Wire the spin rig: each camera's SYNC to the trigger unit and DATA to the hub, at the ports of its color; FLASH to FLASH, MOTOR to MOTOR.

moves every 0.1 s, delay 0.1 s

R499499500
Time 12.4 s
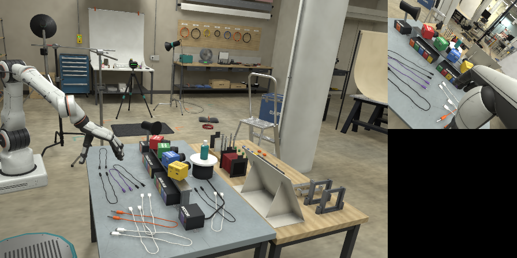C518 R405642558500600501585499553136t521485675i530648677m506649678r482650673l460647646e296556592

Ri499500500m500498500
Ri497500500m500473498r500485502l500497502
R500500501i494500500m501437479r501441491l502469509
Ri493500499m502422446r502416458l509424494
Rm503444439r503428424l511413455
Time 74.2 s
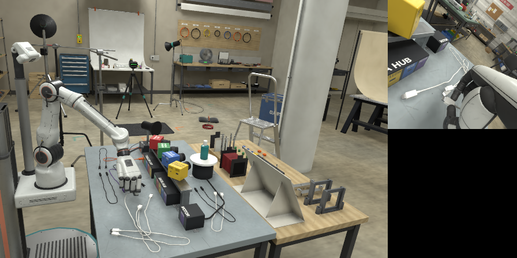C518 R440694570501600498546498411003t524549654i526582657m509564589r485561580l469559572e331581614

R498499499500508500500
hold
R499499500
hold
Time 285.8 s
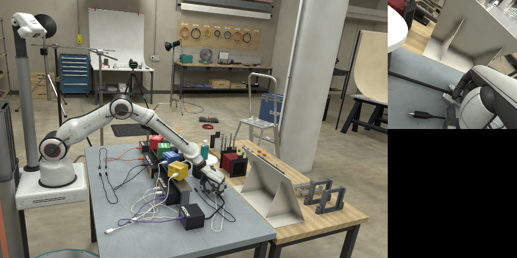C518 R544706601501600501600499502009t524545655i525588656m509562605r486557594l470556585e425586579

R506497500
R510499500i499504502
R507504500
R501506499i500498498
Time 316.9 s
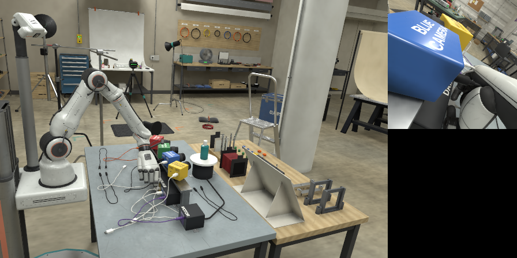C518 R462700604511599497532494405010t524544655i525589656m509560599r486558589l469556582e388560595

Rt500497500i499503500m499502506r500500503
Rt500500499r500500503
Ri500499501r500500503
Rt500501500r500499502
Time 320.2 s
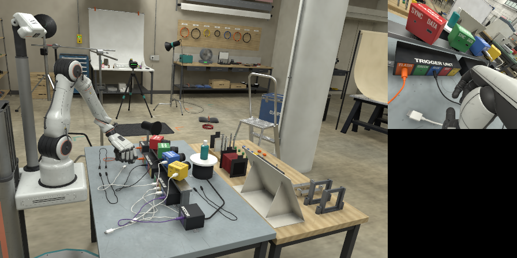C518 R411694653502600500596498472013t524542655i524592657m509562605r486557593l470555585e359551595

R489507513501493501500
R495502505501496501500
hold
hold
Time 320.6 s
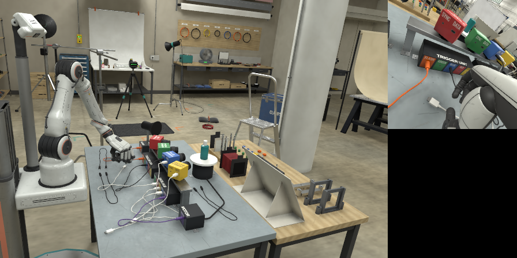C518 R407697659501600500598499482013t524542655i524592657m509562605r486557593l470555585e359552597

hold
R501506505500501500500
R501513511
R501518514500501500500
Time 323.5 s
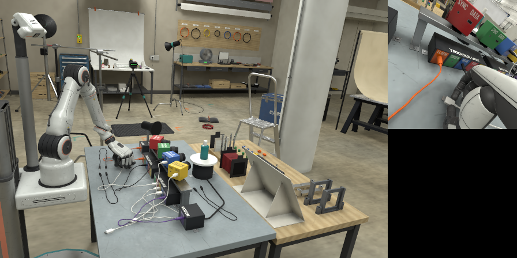C518 R408709665500600501598500481002t524549654i526583655m509562597r486557587l470556578e362559610

R500497499t501505498i501496499m500500496r500501496l500501497
R500490499t501506497i501494498m500500496l500501497
R500482499500502500500m500501496r499501497l500501497
R499478499500504500500t500507498i501493498m500501497r499501497
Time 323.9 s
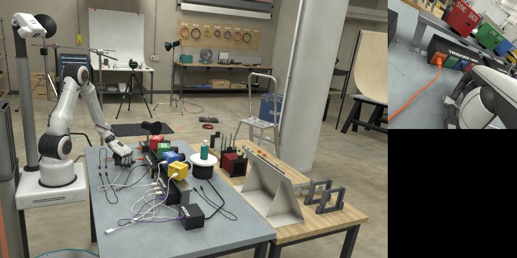C518 R408705665500600500598500479002t525549654i526583656m509562592r486558583l470557575e361557608

R499479501500508500500m500501497r499502498l500501498
R499483502500513500500m500501498r500502498l500501498
R499487503500516500500i501494497l500501499
R498489502500518500500m500501499r500502499
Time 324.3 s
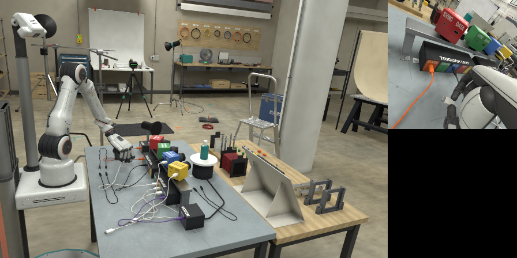C518 R408697666500600501593500463002t524550654i526583657m509563589r486560580l469559572e360556606

R498489502499518500500
R498489502499518500500
R498489502500517500500
R498489502500517500500
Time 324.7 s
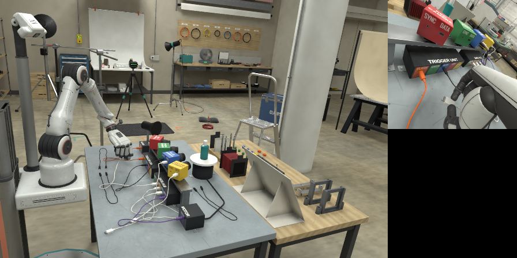C518 R407692667501600501579500439002t524550654i526583657m509564589r486561580l469559572e361558609

R498489502499517500500
R499489502499517500500
R499489502500518501500
R499489502500518501500
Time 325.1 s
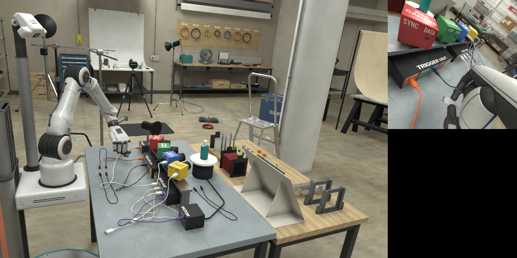C518 R406688669501600500560500420002t524550654i526583657m509564589r486561580l469559572e363560613

R498489502500517500500
R498488503500517500500
R498488502500517500500
R499489502500517500500
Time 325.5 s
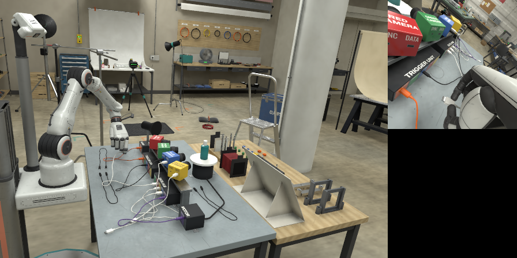C518 R405682670501600500537499407002t524550654i526583657m509564589r486561580l469559572e365563615

R499489502499518500500
R499489502499518501500
R498489502500517501500
R498488501500517500500
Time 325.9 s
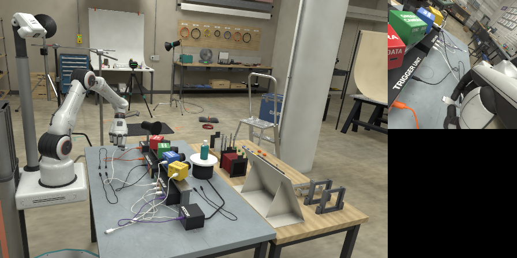C518 R405678671500600499510499401002t524550654i526583657m509564589r486561580l469559572e368565618

R498488502500517500500
R498489502500517500500
R499490501500515500500
R499492501500511501500
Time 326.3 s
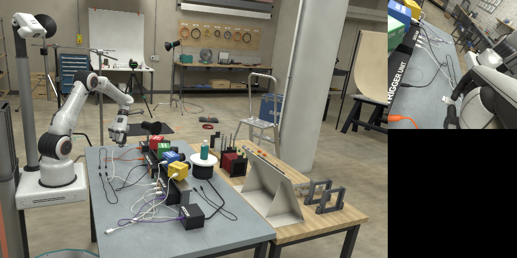C518 R404673673500600498485498401002t524550654i526583657m509564589r486561580l469559572e371567619

R499495500500507501500
hold
hold
R508498504500501500500
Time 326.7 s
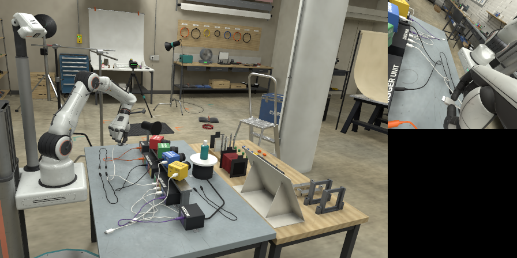C518 R404672673499600498479498402002t524550654i526583657m509564589r486561580l469559572e372567619

R517497509t502512495i502487493m500499502r500500501l501500501
R526497515499502501500t503521490i504480488
R530496518499503501500t504524488i505477485m500500501
R533496519499503500500t504526487i505475484r499500499
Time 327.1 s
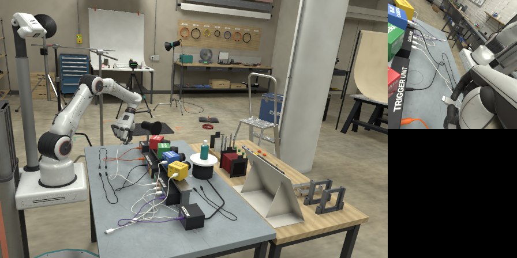C518 R414670679498600497476496403001t524551654i528582657m509563591r486561581l469559573e378575625

R533496518499503500500t504525487m500501499l500500499
R532497514499502500500
R531498510
R525498503500501499500
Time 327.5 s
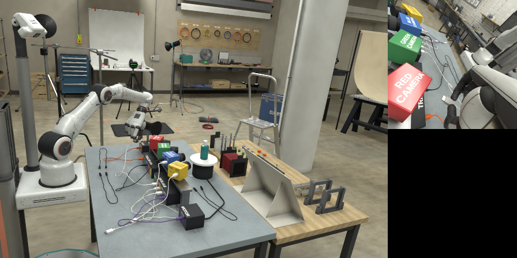C518 R428669685497600495473494404002t524550655i526583657m509564590r485561580l469559572e387588632

R519498498
R511499498
hold
hold
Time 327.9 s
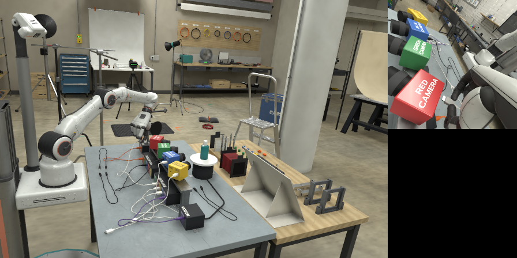C518 R434669685497600495472494404002t524550655i526583657m509564590r485561580l468559572e389591632

hold
R500498498
R501498497 B500501500
R502499496 B499502500
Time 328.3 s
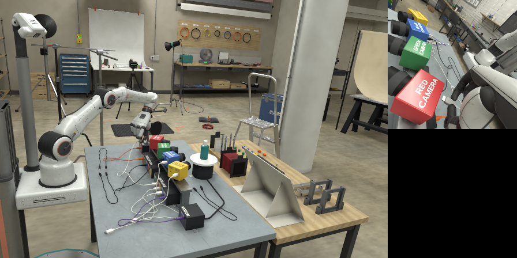C518 R434669684498600495472494404002t524550655i526583657m509564590r485561580l468559572e389590632

R503499496 B498504500
R503499495 B497506500
R505499494 B497507500
R506499492 B497509500
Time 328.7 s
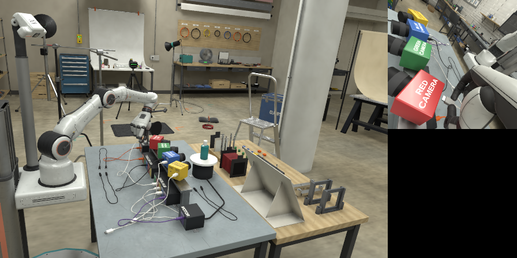C518 R434669685498600495472494404002t524550655i526583657m509564590r485561580l468559572e388590633

R507499491 B496510500
R508499490 B495511500
R509499489 B495512500
R510498489 B495513500
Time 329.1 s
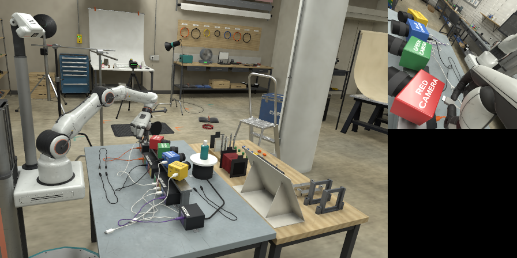C518 R434669684498600495472495404002t524550655i526583657m509564590r485561580l468559572e386588635

R510499489 B494514500
R510499488 B494514500
R511499487 B494515500
R512499487 B494515500
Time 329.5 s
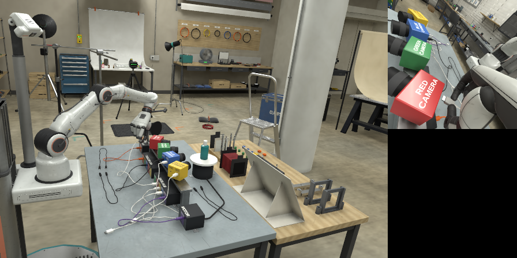C518 R434669684498600495472495404002t524550655i526583657m509564590r485561580l468559572e383586637

R512499488 B493515500
R510499488 B494514501
R510499488 B494514500
R511499489 B494514500
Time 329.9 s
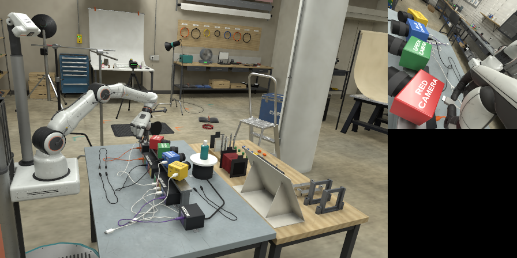C518 R434669684498600495472495404002t524550655i526583657m509564590r485561580l468559572e380585640

R510499489 B494513500
R509499489 B495512500
R508499490 B495511500
R507499491 B496510500
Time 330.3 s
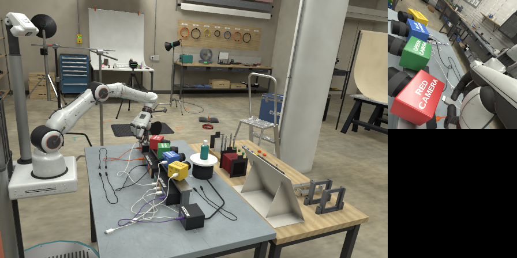C518 R434669684498600495472495404002t524550655i526583657m509564590r485561580l468559572e377584642

R506498492 B496509500
R506498494 B497508500
R504499495 B498506500
R503499495 B498505500
